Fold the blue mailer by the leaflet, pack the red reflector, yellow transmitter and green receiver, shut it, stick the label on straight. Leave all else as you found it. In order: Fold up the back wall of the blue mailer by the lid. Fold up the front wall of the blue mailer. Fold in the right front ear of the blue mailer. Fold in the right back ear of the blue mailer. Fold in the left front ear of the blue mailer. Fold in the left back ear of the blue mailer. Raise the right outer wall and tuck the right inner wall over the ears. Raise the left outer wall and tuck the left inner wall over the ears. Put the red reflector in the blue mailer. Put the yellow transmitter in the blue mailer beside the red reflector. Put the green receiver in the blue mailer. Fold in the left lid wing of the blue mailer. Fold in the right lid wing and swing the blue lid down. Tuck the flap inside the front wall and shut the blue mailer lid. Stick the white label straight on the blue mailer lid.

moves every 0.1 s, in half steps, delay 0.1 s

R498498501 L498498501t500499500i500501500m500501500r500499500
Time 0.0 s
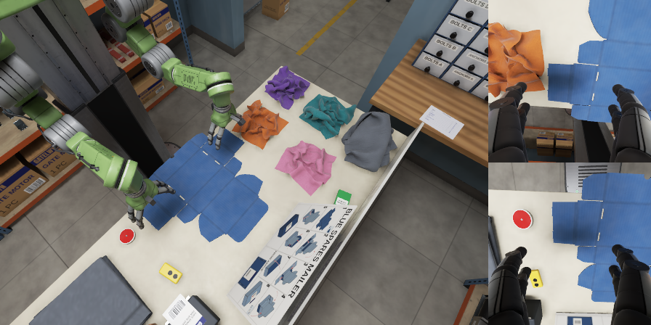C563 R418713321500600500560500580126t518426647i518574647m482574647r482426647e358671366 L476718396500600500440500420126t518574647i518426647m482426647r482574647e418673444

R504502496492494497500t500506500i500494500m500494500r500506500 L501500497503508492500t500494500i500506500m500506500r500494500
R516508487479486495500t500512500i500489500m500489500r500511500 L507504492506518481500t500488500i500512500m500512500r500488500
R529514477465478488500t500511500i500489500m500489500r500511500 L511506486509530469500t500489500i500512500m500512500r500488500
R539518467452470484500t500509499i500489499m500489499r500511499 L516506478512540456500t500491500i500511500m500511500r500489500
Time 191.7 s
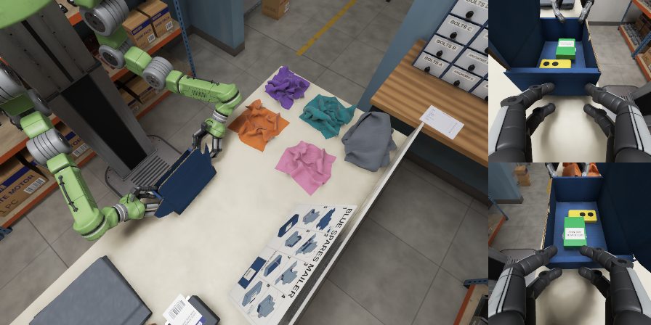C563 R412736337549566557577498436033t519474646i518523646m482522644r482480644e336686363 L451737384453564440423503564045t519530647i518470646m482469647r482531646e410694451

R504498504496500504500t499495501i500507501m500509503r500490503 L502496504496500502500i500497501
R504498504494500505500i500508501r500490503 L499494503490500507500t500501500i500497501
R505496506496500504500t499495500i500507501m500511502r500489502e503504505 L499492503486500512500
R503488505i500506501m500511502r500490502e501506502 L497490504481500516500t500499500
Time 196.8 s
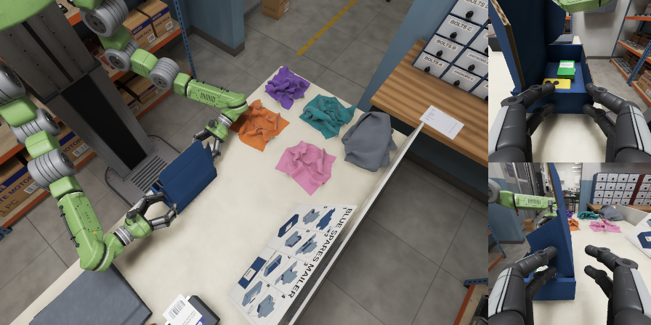C563 R429716326564526573576496435043t518472646i518531647m482532647r482469647e347682342 L450735381441535427423502564045t519531646i518470646m482469647r482531646e416696450

Rt501497501 Lr500500501
Lm500497501
R502500499 Lt495496499
hold
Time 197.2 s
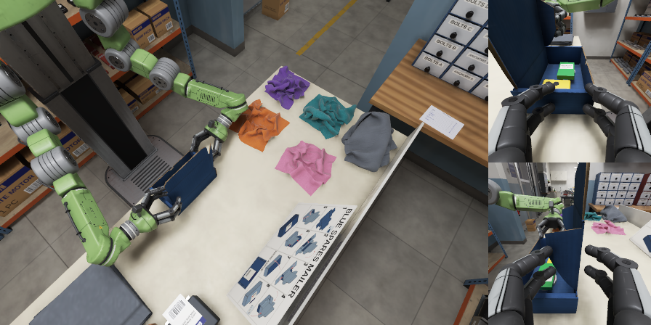C563 R431716329563526573577496436049t519467647i518531647m482532647r482469647e348683344 L449735380441535428423502564045t519531647i518470647m482469647r482530646e416696450

Ri500497500m500497500r500502500 Li500498500
R506500504t500501500i500494500m500494500r500505500 Lm500498501
R508500507501500502500e501506506
R509500509i500494500m500494500r500505500
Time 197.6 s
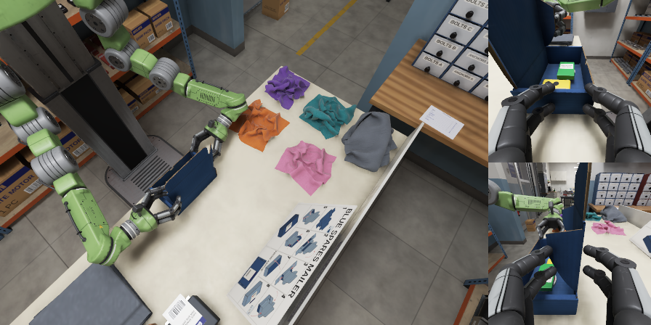C563 R432716330563526573577496436045t519467647i518528647m482528647r482471647e348683344 L449735380441535428423502564045t519531647i518470647m482469647r482530646e416696451

R508502507i500494500m500494500r500505500 Lt494496499i500497501r500501501
R508502507i500494500m500494500r500505500
R508502507i500494500m500494500r500505500 Lm500499501
R510502506i500500499m500494499r500499500
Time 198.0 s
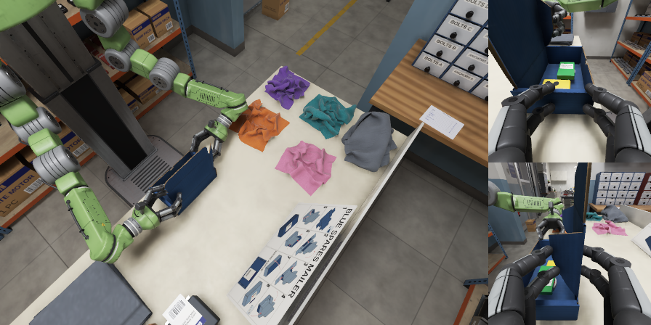C563 R433716331563526574577497436039t519467647i518522647m482522647r482476647e349684345 L449735380441535427423501564045t519531647i518470647m482469647r482530646e416696451

R511502504t499506499i500493498m500493498r500506499
R513502503t499517495i500479491m500480491r500520492 Li500497500m500499500
R513502503t500526491i500467484m500468483r500534484
R513500503t500524490i500468482m500467481r500534482 Lr500502501
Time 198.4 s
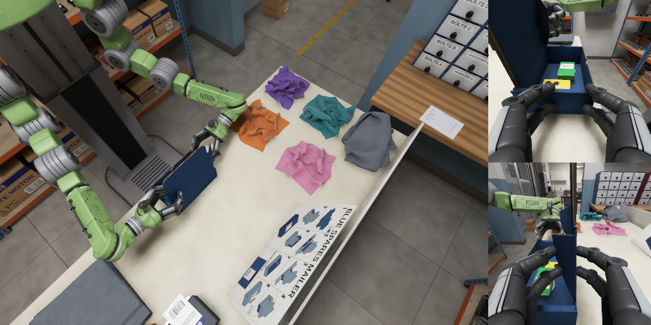C563 R435716332563526574577497436017t518478645i518511643m482512644r482485644e350684345 L449735380441535427423501563045t519531647i518470647m482469647r482530646e416696451

R512498501t500516493i500477487m500473485r500527485 Lm500501500r500502502
R511500499t500516494i500477488m500473486r500529485
R509502500m500474486
R509504500i500477486r500530483
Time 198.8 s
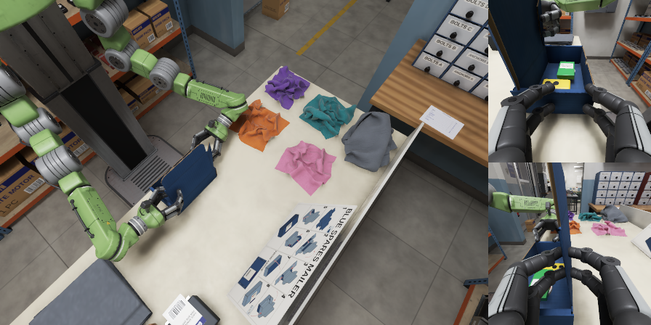C563 R437716332563526574577497436002t518485643i518503641m482506642r482489643e351683345 L449735380441535428423501564045t519531647i518469646m482468647r482530646e416696450

R510504502m500474484 Lt494495499m500501500
Ri500476485 Li500497501r500503502
Lt494495498m500502500
hold
hold
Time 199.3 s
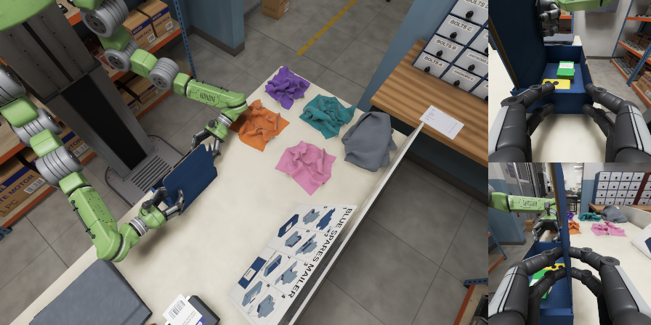C563 R438716332562526574577497436002t518485643i518503642m482506642r482489643e352683344 L450735381441535427423501563046t518531647i518469647m482468647r482530647e416696451

R502506499502500499500 L496502504499502498500r500504501
R499508494503500496500e498512496 L501482515500500500500
R496510493504502496500e496518497 L516466541496500502500i500499500r500505501
R494506496504502494500e498518496 L531454563492500502500t499500500i500501500m500499500r500501500
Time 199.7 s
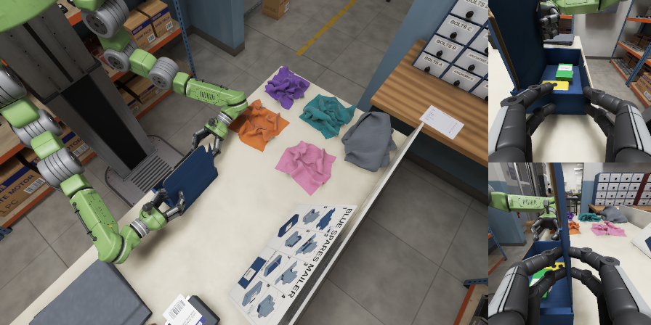C563 R438717331563524574577497436002t518485643i518503642m482506643r482489643e352684344 L450733383441535427422499563044t513527645i518467647m482470647r482533647e415695451

R492506502 L545456540480498496500t504504501i500502499m500499500r500498499
R494508501 L555462499473496491500t505504501
R497510499500500500500 L564460463481492494500
R497510499 L570456443493488499500t502502501
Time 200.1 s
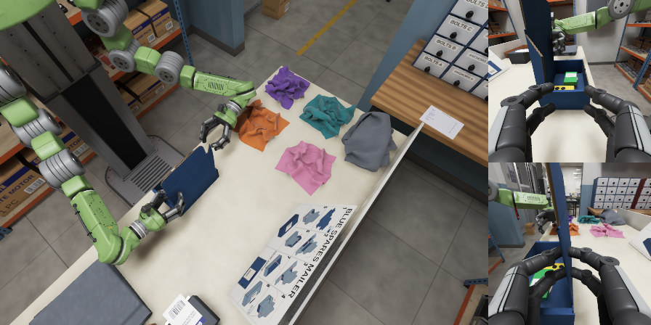C563 R437717331564522574576496435002t518485643i518503642m482506643r482489643e351687343 L461723387444526422421510560045t517530646i518469646m482469647r482532647e422691454

L562462437498486501500
Re500518500 L545472442498486501500e520492486
L503482449500492500500
L467490456502502499500
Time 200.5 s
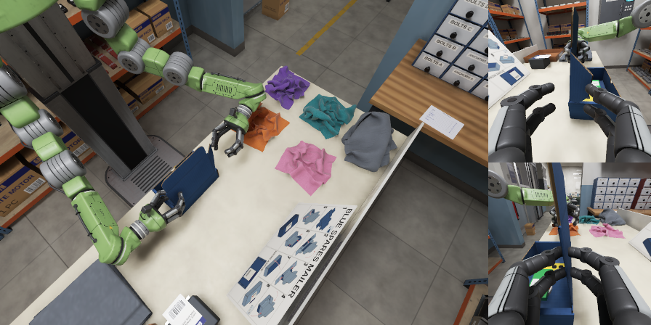C563 R438718330564521574576496435002t519485643i518503642m482506643r482489643e351688343 L473716375450524416416511553047t518532647i518469646m482469647r482531647e431687449

R495510503 L453494470501508497500t501499500
L453496481501510497500t501498499
L458496483502512499500
L463496480500512500500t501499500
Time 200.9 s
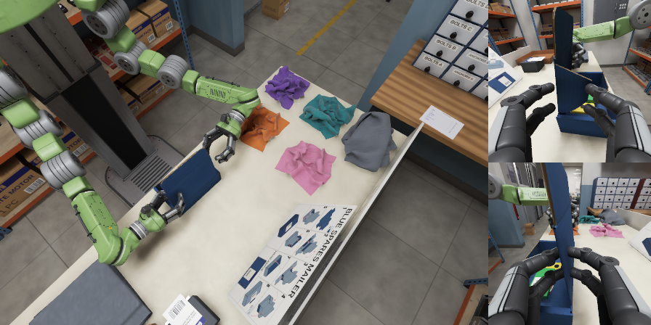C563 R437718330564521574576496435002t519485644i518503642m482506642r482489643e351688344 L464715369446526420420512559046t518531646i518469646m482469647r482531647e426689446

L472496476500508500500
R497510504500498500500 L474498475500506500500i500500501
R493510508491500491500 L478498484494502492500t500499500
R488510513484500481500 L483498502487500482500
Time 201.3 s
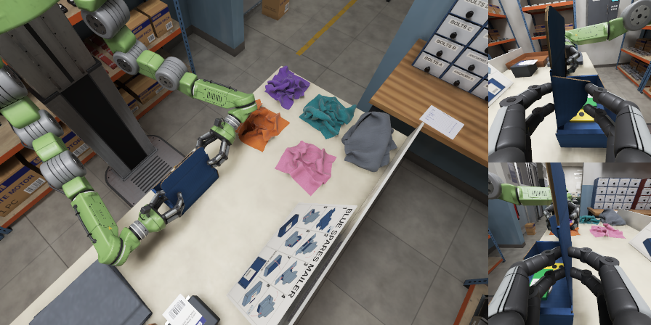C563 R437718330564521574577495436002t519485644i518503642m482506642r482489643e351688343 L458714364441525423423513563046t519530647i518468646m482468647r482531647e425688444

R484512517476500474500 L480498514481500476500
R482514518474500471500 L479498517478500473500
R479514517471500470500 L479502517475500472500
R481514516471500470500 L479504517475500472500t499500500
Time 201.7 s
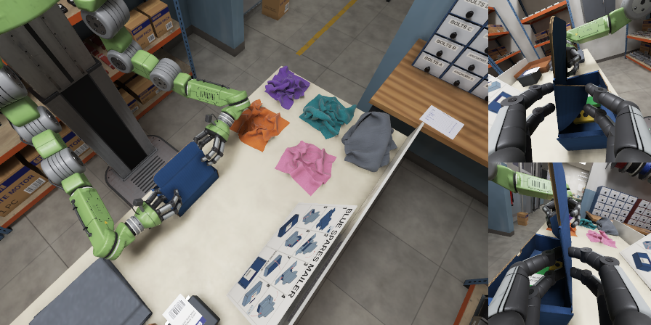C563 R434718333568521570573469439002t519485644i518504642m482506643r482489643e346694349 L454714367446525419428536559046t519531647i518469647m482469647r482531647e418693447

R483516515474500471500 L480504514478500473500
R485514514475500472500 L480506514481500476500
R488514511479500477500 L484506513483500479500
R491512509484500481500 L488506513486500485500
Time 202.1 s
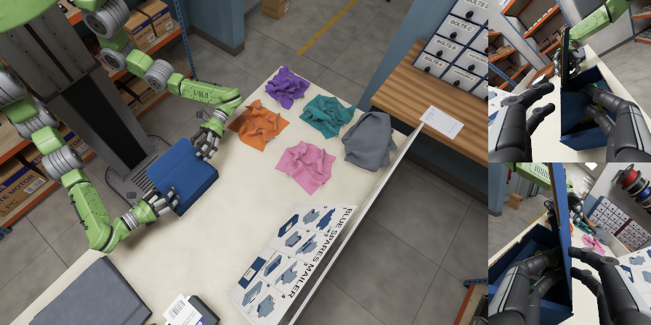C563 R431720335572520566563444447002t518485644i518504642m482506643r482489643e341699355 L450715370451522416437559551046t518531647i518469647m482469647r482532647e410698451

R494508505490500489500 L505504522
L522496534499500498500r500498500
L528468546513494498500
Ri500475483r500531482 L522436549527486500500
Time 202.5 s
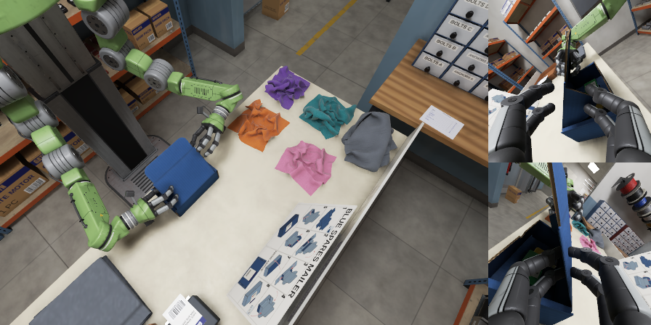C563 R430721336574518565560437450002t518485644i518503642m482506643r482489643e339701357 L453714376453521414440564549046t518531647i518469647m482469647r482531647e409699453

L506412535538480499500
L491400513544478498500e484460499
L481406485550478497500r500501500
L476422461551478494500
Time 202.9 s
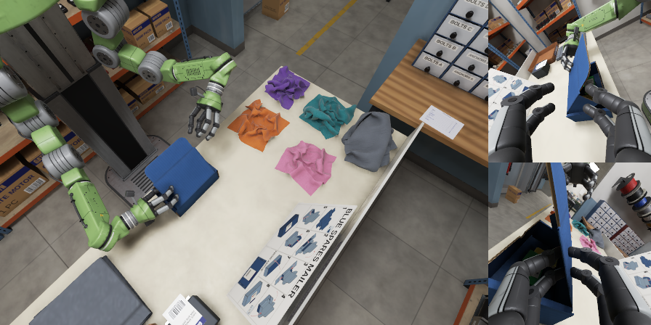C563 R430721336574518565560437450002t518485644i518503642m482506643r482489643e339701357 L454696382466547418433549556046t518531647i518469647m482469647r482531647e405691455

L463444440547480492500
L449464425542484490500
L436488418533488490500
L430504414527490491500
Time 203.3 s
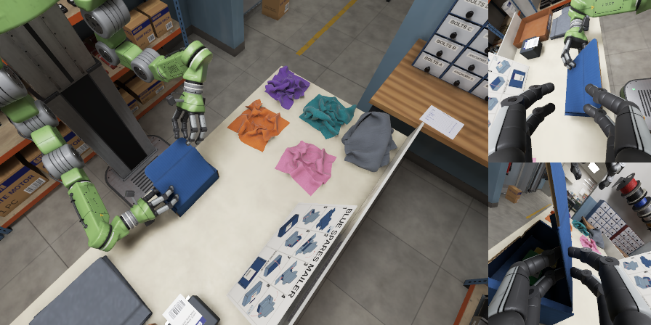C563 R430721336574519565560437450002t518485644i518503642m482506643r482489643e339701357 L445686368480574436428533560046t518531647i518469647m482469647r482531647e405681448

L427514413524492490500
L430514419522492491500
L445512436516494492500
L462508456511496495500
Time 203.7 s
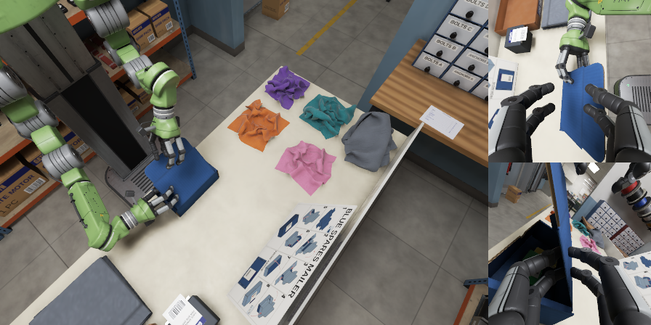C563 R430721336574518565560437450002t518485644i518503642m482506643r482489643e339701357 L431689350490586450426527561046t518531647i518469647m482469647r482531647e401678436

L481504480
hold
L499500503
L499500503
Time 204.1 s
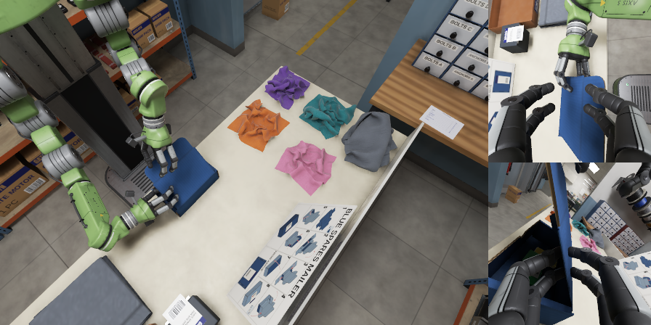C563 R430721336574518565560437450002t518485644i518503642m482506643r482489643e339701357 L427690346492588452425526561046t518531647i518469647m482469647r482531647e399677432

L497502504
L492514511500502500500
L483528520500504500500
L473542527499504498500
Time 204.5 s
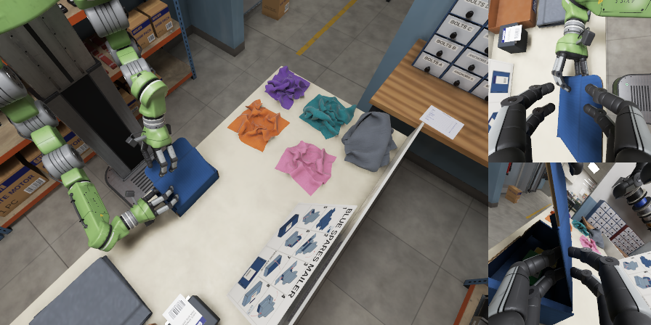C563 R430721336574518565560437450002t518485644i518503642m482506643r482489643e339701357 L426692347491588452426526562046t518531647i518469647m482469647r482531647e399678433

L469552531495504494500
L473564527488504486500
Rt500518491i501479485m501473484r501530482 L482568518483502479500
L497560504485500483500
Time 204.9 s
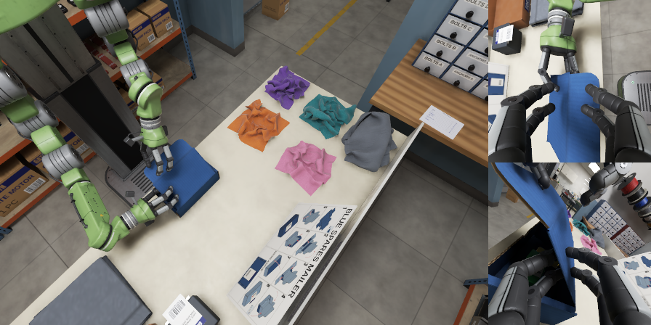C563 R430722336574519565560437451002t518482644i518501641m482507643r482490643e339701357 L420703352496585447430536562046t518531647i518469647m482469647r482527645e392688442

Rt500520491i501480486m501473484r501530482 L512546492490500489500r500507502
L512526492r500508503
L505512497r500509503
hold
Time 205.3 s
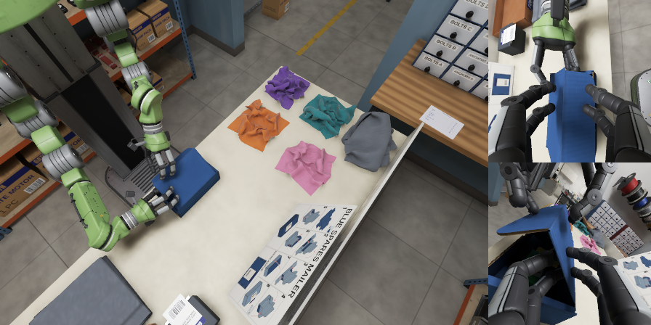C563 R430722336574519565560436451002t517483644i518501641m482507643r482490643e339701357 L422711351502582442432544559046t518531647i518469647m482469647r482530646e389696448

hold
R497496504t501514494i500484490m500479489r500523488
R499496503t500505498i500494497m500492497r500508497
R501494502t500499500i500501500m500500501r500499500 Lr500501500
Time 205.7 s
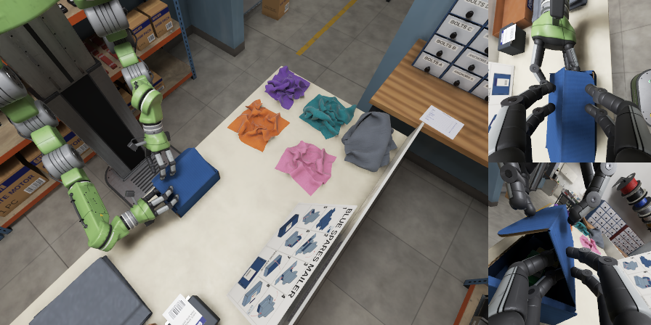C563 R430722336574519565559436451003t518483644i518501642m482507643r482490644e339701357 L422711351502582442432544559046t518531647i518469647m482469647r482534647e389696448

R503492501t500499500i500501500m500501500r500499500
R502494499t500499500i500502500m500501500r500499500 Lr500499500
R499494498t500499499i500502500m500502499r500499499
R495494494t500494500i500509501m500508500r500493500 Lr500498500
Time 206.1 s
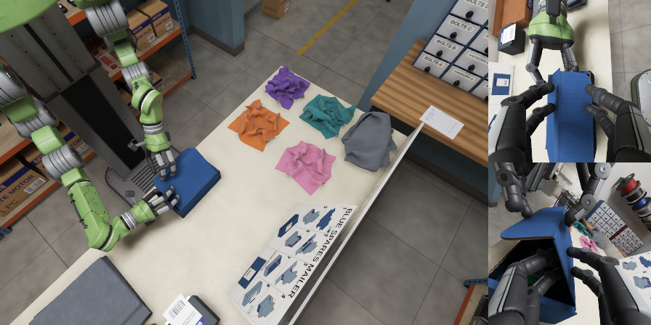C563 R431721335574518565560437450007t517480645i518503642m482509644r482487645e339701357 L422711351502582442432544559046t518531647i518469647m482469647r482534647e389696448

R488494486t501490501i500519503m500515501r500487501
R471496470t501489502i500519504m500515502r500487502 Lr500499500
R456494453t501491502i500515503m500511502r500492502
R445490440t501495501 Lr500499500
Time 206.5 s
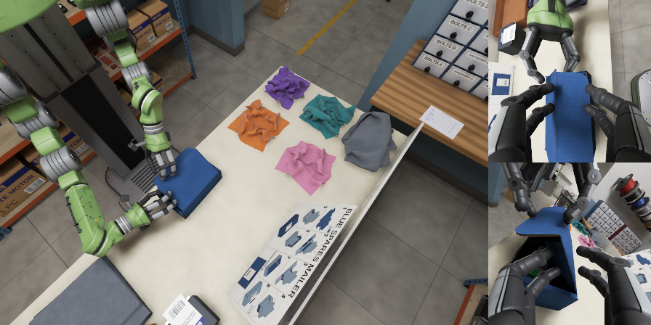C563 R426720330574518565559437450036t518469646i518520645m482523645r482475646e339700355 L422711351502582442432544559046t518531647i518469647m482468647r482532647e389696448

R450486436500502504500t500502500i500504501 Lm500501500
R493480441498508528500t500505499
R541478452496514554500t500507500
R569480463495518565500i500501500 Lm500502500r500498500
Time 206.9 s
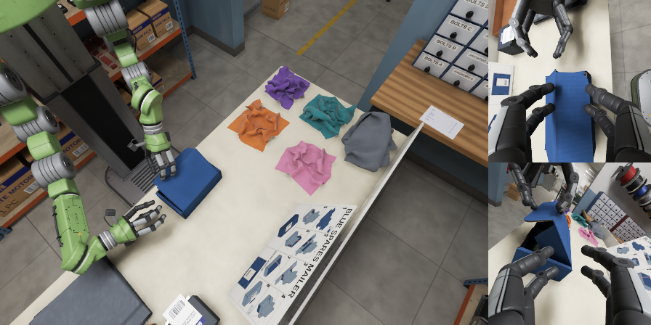C563 R421717316573529562566445448040t518469646i518526647m482526646r482473646e338695347 L422711351502582442432544559046t518531647i518469647m482468647r482532647e389696448

R580492471494520568500
R593518489494520568500
R601542510495520565500
R600554526495518556500
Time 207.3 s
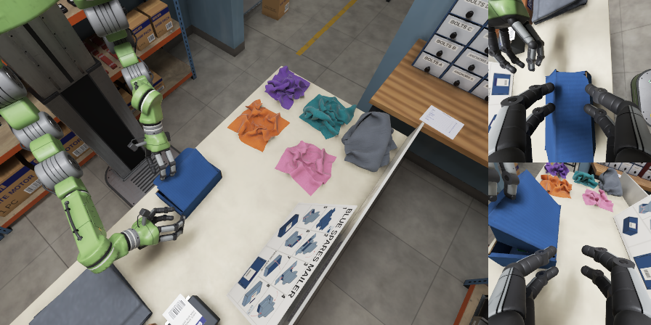C563 R439719311557564552577481439037t519473647i518527647m482526646r482473646e353682340 L422711351502582442432544559046t518531647i518469647m482468647r482532647e389696448

R590552537494514546500 Lr500497500
R565546553495510525500 Lm500502499
R538538562
R509526554498502501500
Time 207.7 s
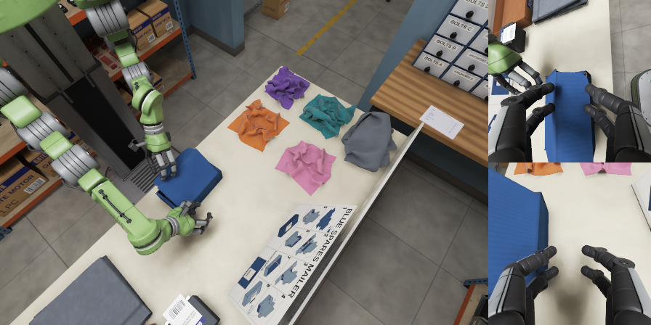C563 R455731320541578546574500433037t519473647i518527647m482526646r482473646e371673340 L422711351502582442432544559046t518531647i518469647m482469647r482532647e389696448

R491510536 Lr500497499
R488506521r500497501 Lm500502500
Rr500494501 Lm500500501
Rr500492501
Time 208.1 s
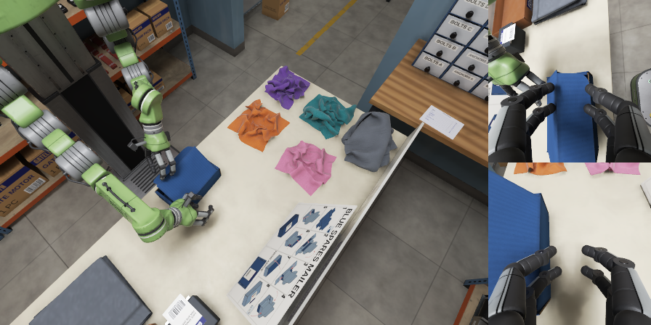C563 R455732326541579545574499433037t519473647i518527647m482526646r482479646e369678345 L422711351502582442432544559046t518531647i518469647m482470646r482532646e389696448

Rr500491501
Rr500490501
Rr500490501 Lm500499500
Rr500489502 L502500499r500496500
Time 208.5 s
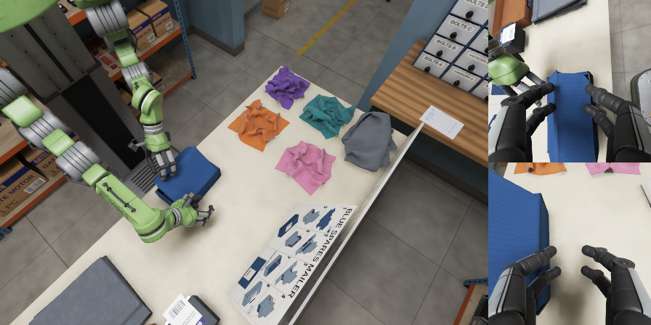C563 R455732325541579546574500433037t519473647i518527647m482526646r482477646e369678345 L422711351502582442432544559046t518531647i518469647m482469647r482532646e389696448

Rr500489502 L511508495499492498500
Rr500489502 L520518490501486502500
Rr500490501 L522524487510490515500
Rr500490501 L521524485519496524500m500501500
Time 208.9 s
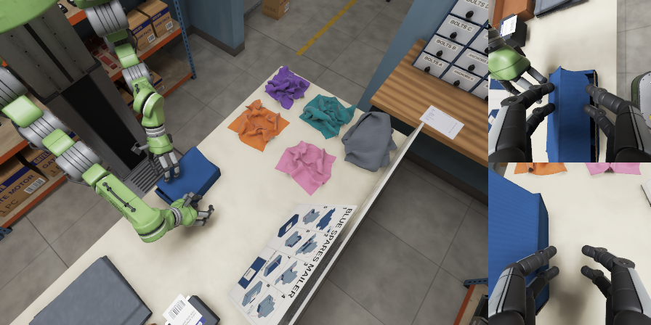C563 R455732326541579546574500433037t519473647i518527647m482526646r482474647e369678345 L425714350504583444428541556046t518531647i518469647m482468647r482530646e389696447

Rr500491500 L514522488515498521500
L506520495509500513500
L502514499504500507500
L501506502501500502500
